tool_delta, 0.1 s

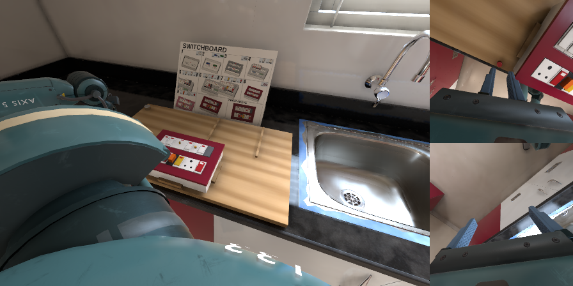R 635 167 -241, 0 100 0, -68 0 74, 110. L -273 380 353, 0 100 0, 99 0 -11, 25. Base. Head 47 43. Camera 468, 0 69 73, 100 0 0

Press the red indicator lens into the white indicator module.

R500500500 L500495510501500506500 B500500500 E499500
